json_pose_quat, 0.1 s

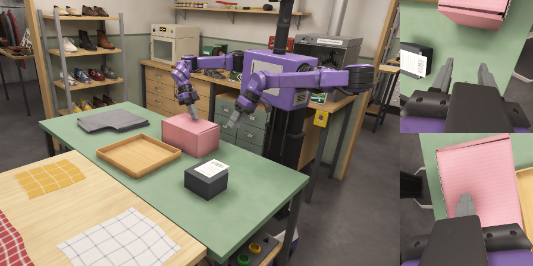R 493 -79 139, -9 49 -87, 98 19 1, 0. L 441 137 168, 36 -22 -91, -92 -23 -31, 49. Base. Camera 1216 920 607, -55 -73 -41, -81 59 5
{"right": {"position": [0.493, -0.079, 0.139], "rotation": [0.196, -0.614, -0.746, -0.168], "gripper": 0.000}, "left": {"position": [0.441, 0.137, 0.168], "rotation": [0.032, -0.753, 0.621, -0.214], "gripper": 0.049}, "base": [0.000, 0.000, 0.000]}

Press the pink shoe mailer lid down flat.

{"right": {"position": [0.491, -0.080, 0.124], "rotation": [0.197, -0.614, -0.746, -0.167]}, "left": {"position": [0.479, 0.168, 0.159], "rotation": [0.140, -0.741, 0.611, -0.240]}}
